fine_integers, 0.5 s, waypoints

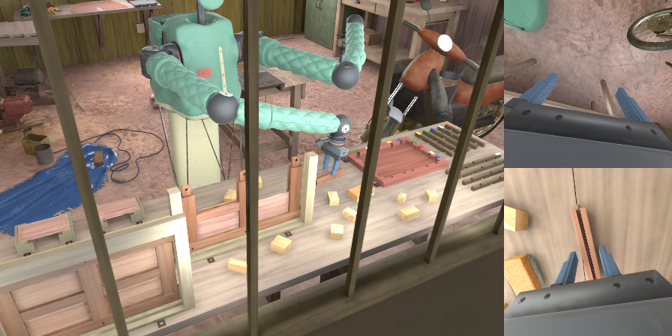R 742 253 48, 1 -16 -99, -100 -6 0, 40. L 247 768 282, 0 0 -100, 0 100 0, 110. Base. Camera 1906 -812 1038, -73 43 -54, 51 86 0
74209,25318,4798,22004,-20755,1730,4034,24677,76794,28209,1,-31399,30,11000,0,0,0

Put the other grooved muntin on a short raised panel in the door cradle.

74128,25427,2023,22014,-20760,1722,4034,24705,76788,28209,0,-31399,11,11000,8,-1,-2
